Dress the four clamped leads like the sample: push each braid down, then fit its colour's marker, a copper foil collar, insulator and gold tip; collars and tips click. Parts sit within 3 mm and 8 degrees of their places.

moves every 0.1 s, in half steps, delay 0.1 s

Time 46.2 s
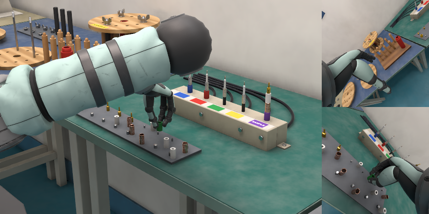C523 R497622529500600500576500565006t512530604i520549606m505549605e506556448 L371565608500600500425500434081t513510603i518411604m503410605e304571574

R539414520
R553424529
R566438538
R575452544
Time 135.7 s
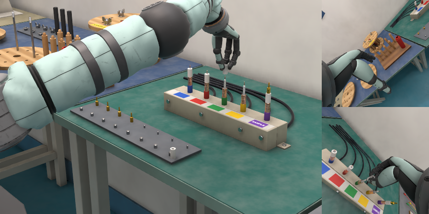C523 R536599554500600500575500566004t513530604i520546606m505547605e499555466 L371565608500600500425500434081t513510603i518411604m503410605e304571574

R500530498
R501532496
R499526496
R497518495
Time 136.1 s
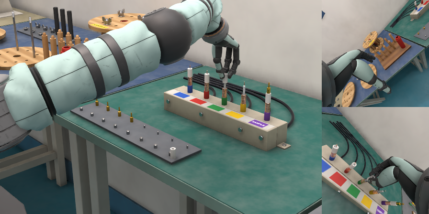C523 R537606554500600500575500566004t513530604i520546606m505547605e500558466 L371565608500600500425500434081t513510603i518411604m503410605e304571574

R497508495
R499500496
hold
hold
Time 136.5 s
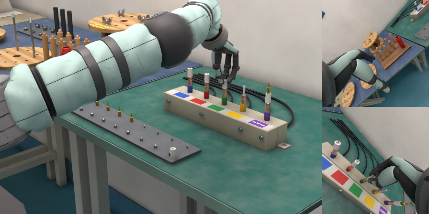C523 R536608554500600500575500566004t513530604i520546606m505547605e500559466 L371565608500600500425500434081t513510603i518411604m503410605e304571574

Rt500505499i499497499m500497499
Rt500502500i500499500m500499500
Rt500499500i500501500m500501500
Rt500499500i500501500m500501500
Rt500498500i500502500m500502500
Rt500498500i500503500m500503500
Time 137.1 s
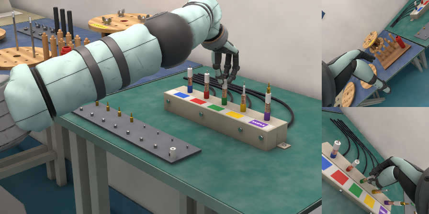C523 R536608554500600500575500566007t513528604i520547606m505548606e500559466 L371565608500600500425500434081t513510603i518411604m503410605e304571574

Rt500495500i500507500m500507500
Rt500496500
Rt500498500m500504500
hold
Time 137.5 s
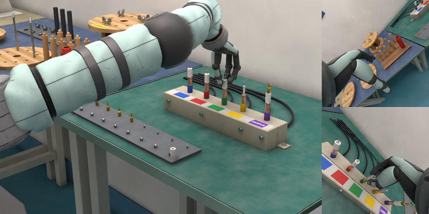C523 R536609554500600500575500566016t513524604i520552606m505553606e500559466 L371565608500600500425500434081t513510603i518411604m503410605e304571574

Rt500501500
R498494498i500500499
R498490498
R499476496
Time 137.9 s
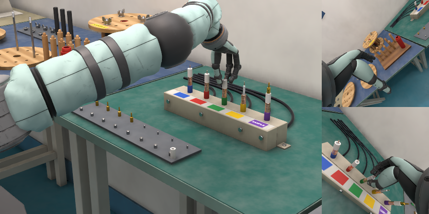C523 R536608554500600500575500566017t513524604i520554605m505555606e500559466 L371565608500600500425500434081t513510603i518411604m503410605e304571574

R499464494
R490466480
R477474463
R463486442
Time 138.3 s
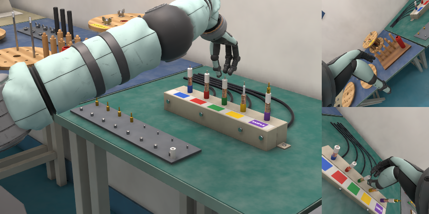C523 R535602552500600500575500566017t513525604i520554605m505555606e500556464 L371565609500600500425500434081t513510603i518411604m503410605e304571574

R450498423
R444506413
R444514413
R444520415
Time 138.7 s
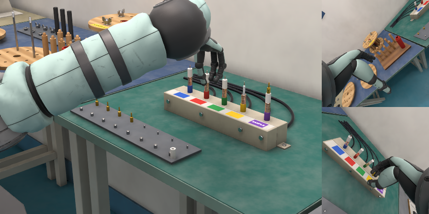C523 R524603535501600501575499566017t513525604i520554605m505555606e504550447 L371565608500600500425500434081t513510603i518411604m503410605e304571574

R445526416
R447534418
R447542420
R451552427
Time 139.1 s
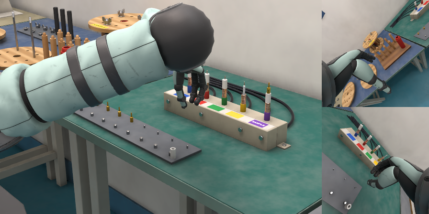C523 R512609518501600501575499566017t513525604i520554605m505555606e505549431 L371565608500600500425500434081t513510603i518411604m503410605e304571574

R460556437
R472550456
R484538476
R492522488
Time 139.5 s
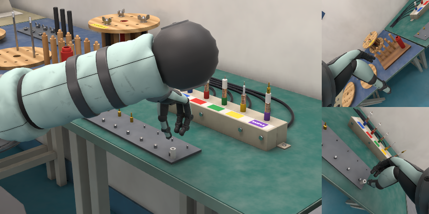C523 R504621506500600500575500566017t513525604i520554605m505555606e506553422 L371564608500600500425500434081t513510603i518411604m503410605e304571574

hold
hold
hold
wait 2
R500512500
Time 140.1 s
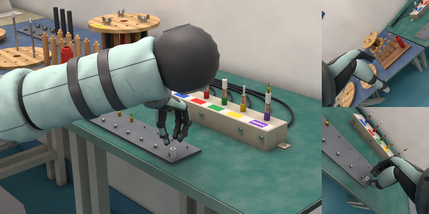C523 R504623505500600500575500566017t513525604i520554605m505555606e506554422 L371565608500600500425500434081t513510603i518411604m503410605e304571574

R502528502
R500528500
R500520498
R500510498
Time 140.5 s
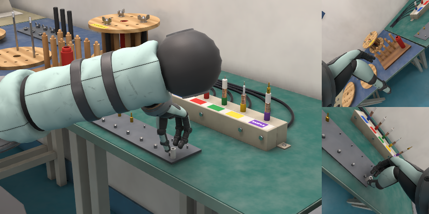C523 R504628506500600500575500566017t513525604i520554605m505555606e507556424 L371565608500600500425500434081t513510603i518411604m503410605e304571574

hold
hold
Rt500503500i500498500m500496500
Rt500505500i500496500m500494500
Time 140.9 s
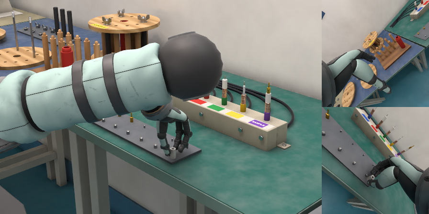C523 R504630506500600500575500566017t513525604i520554605m505555606e508557424 L371565608500600500425500434081t513510603i518411604m503410605e304571574

hold
Rt500505500i500496500m500494499
Rt500505500i500496500m500494499
Rt500501500i500496500m500498500
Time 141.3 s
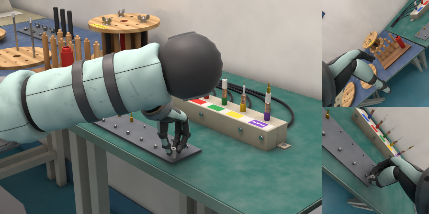C523 R504630506500600500575500566007t513529605i520550605m505548606e508557424 L371565608500600500425500434081t513510603i518411604m503410605e304571574

Rt500499500m500500499
R498498498t500505498i499499499m500498499
Rt501509497i499499499m500497498
Rt500507498i499501499m500498499
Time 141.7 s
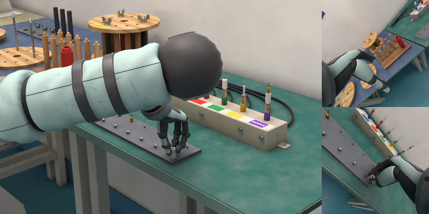C523 R504630506500600500575500566006t513529605i520548605m505547605e508557424 L371565608500600500425500434081t513510603i518411604m503410605e304571574

R500494498i500499499m500498499
R500474498i500497499
R502452498m500497499
R509432504
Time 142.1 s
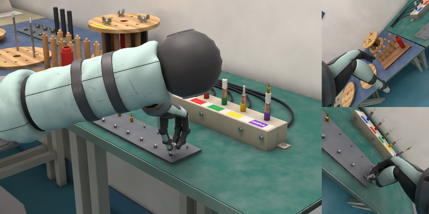C523 R504626506500600500575500566005t513531604i520550605m506547605e507556424 L371565608500600500425500434081t513510603i518411604m503410605e304571574

R520418514e486462497
R533418527
R545426538
R556440548
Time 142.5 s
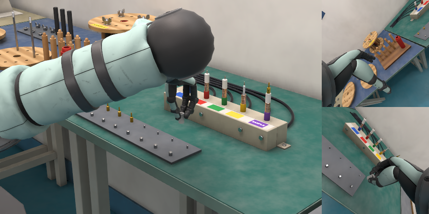C523 R510609511500600500575500566005t513531604i521549605m506547605e505549422 L371565608500600500425500434081t513510603i518411604m503410605e304571574

R563452553
R567464554
R570472557t500506498i499497499
R572482559t501507498m499496498
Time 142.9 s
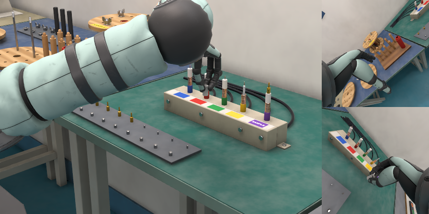C523 R524600523499600500575501566005t513531604i521549605m506547605e504547432 L371565608500600500425500434081t513510603i518411604m503410605e304571574

R572488559
R570496557
R565502554m500497499
R551504541
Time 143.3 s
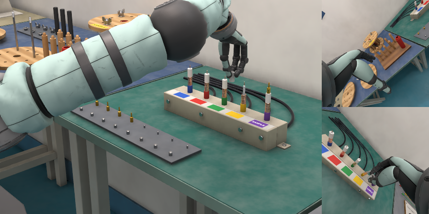C523 R540598537499600500575501566004t513531604i520549605m505546605e504550447 L371565608500600500425500434081t513510603i518411604m503410605e304571574

R534506525
R516504511
Rt500505498m500498499
Rt500504499
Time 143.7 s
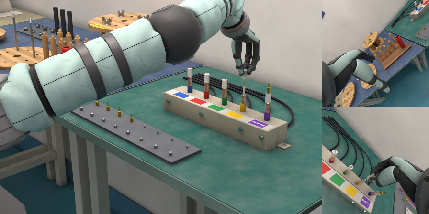C523 R546599543499600500575501566004t513531604i520549605m505546605e503554457 L371565608500600500425500434081t513510603i518411604m503410605e304571574

hold
R501498496
hold
hold
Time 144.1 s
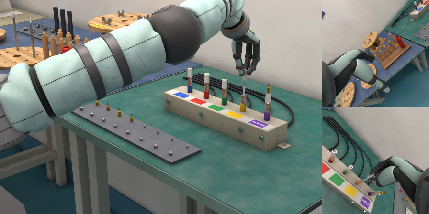C523 R546599543500600500575500566004t513531604i520549605m505546605e503554457 L371565608500600500425500434081t513510603i518411604m503410605e304571574

hold
R499510496
R499524496
R499528496
R499530496
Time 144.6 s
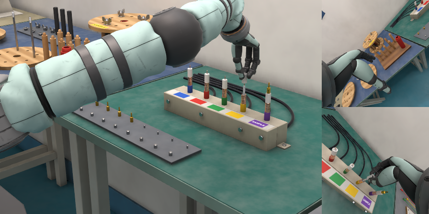C523 R546602543500600500575500566004t513531604i520549605m505546605e503556456 L371565608500600500425500434081t513510603i518411604m503410605e304571574

R499526496
R499518496
R499508496
hold
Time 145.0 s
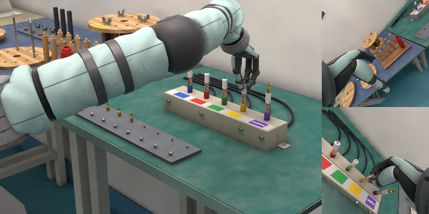C523 R546608542500600500575500566004t513531604i520549605m505546605e504558456 L371565608500600500425500434081t513510603i518411604m503410605e304571574

R498498498
hold
Rt499503499i499498500m500499500
Rt500501500i500499500
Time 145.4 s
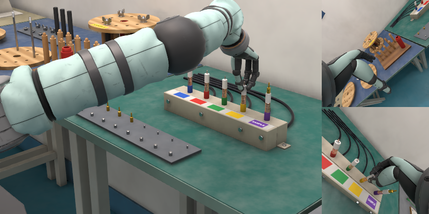C523 R546608542500600500575500566004t513531604i520549605m505546605e504559456 L371565608500600500425500434081t513510603i518411604m503410605e304571574

Rt500499500i500501500m500501500
Rt500499500i500501500m500501500
Rt500498500i500502500m500502500
R499496496t500497500i500503500m500503500
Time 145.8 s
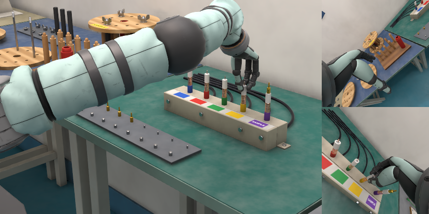C523 R546608542500600500575500566007t513529605i520550605m505547605e504559456 L371565608500600500425500434081t513510603i518411604m503410605e304571574

Rt500494500i500507500m500508500
Rm500508500
Ri500503500m500506500
Rm500502500
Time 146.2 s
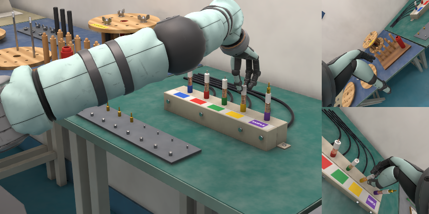C523 R546608542500600500575500566017t513525605i520556605m505554605e504558456 L371565608500600500425500434081t513510603i518411604m503410605e304571574

Ri500499500
hold
R500494498
R500482498
R499472496
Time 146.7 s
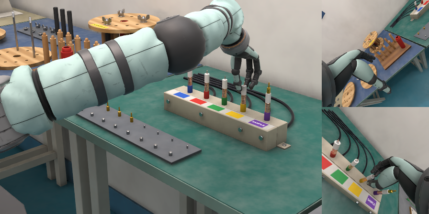C523 R546608542500600500575500566020t513523605i520556605m505556605e504558456 L371565608500600500425500434081t513510603i518411604m503410605e304571574

R499470496
R499474496
R498484498
hold
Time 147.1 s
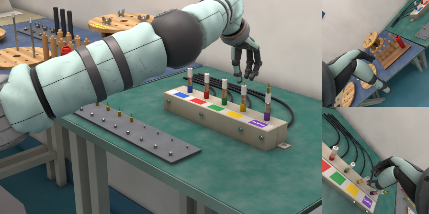C523 R546602542500600500575500566020t513523605i520556605m505556605e504556456 L371565608500600500425500434081t513510603i518411604m503410605e304571574

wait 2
Rt500499500i500502501
Rt500492501i499510502m500494497
Rt499480502i497522502m499484481
Rt500471500i496528499m500482467
